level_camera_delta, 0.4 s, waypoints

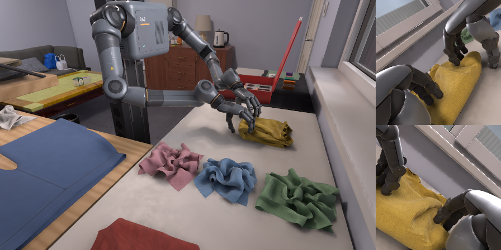R 222 408 738, 33 93 -17, 83 -37 -42, 60, tips 17 9 124, 27 85 125, 6 85 125, -16 85 121. L 272 408 862, 15 93 -35, -42 38 83, 60, tips 17 -8 123, 27 -84 124, 6 -85 124, -16 -85 121. Base. Camera 1199, 0 47 88, 100 0 0

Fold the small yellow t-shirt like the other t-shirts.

R501502501500500500489t501511499i499494500m500497500r501494500 L500502498500499500490t501491500i499505500m500502500r501507500 B500500500
